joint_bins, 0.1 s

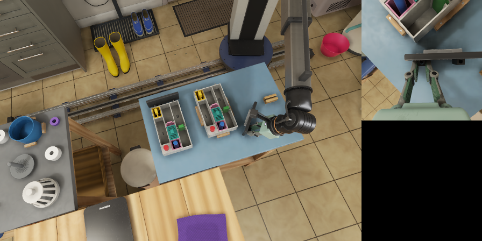R joints 3 87 205 226 -24 -94 -74, 907 -143 23, -14 -41 -90, -94 33 0, 16. Torso joints 651. Base. Camera 1183 -360 882, -34 -9 -94, -7 100 -7

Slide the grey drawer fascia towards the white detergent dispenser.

128 128 128 128 128 128 128 83 128 128 128 128
